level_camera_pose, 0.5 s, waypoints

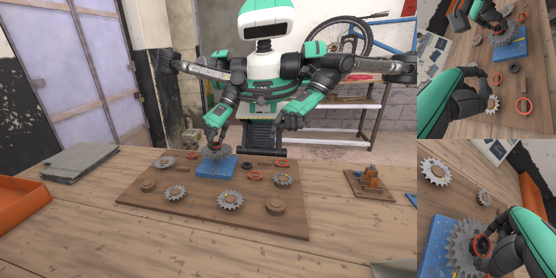R -5 301 596, -19 97 16, -67 -1 -74, 24, tips 14 19 124, 15 71 125, 6 45 62, -10 42 56, -22 42 51. L 238 265 544, 2 100 0, 98 -2 22, 0, tips 33 -78 94, 29 -110 121, 6 -40 64, -10 -38 59, -22 -37 54. Base. Camera 421, -4 43 90, 100 10 0
R499575399481597516433499426024t500500500i500500500m500500500r500500500l500500500 L559566386502600500598498522000t500500500i500500500m500500500r500500500l500500500 B500500500

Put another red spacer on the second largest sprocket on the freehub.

R499574399481597515433499426009t501513498i501489498m500499501l501499501 Lm500501500r500500501
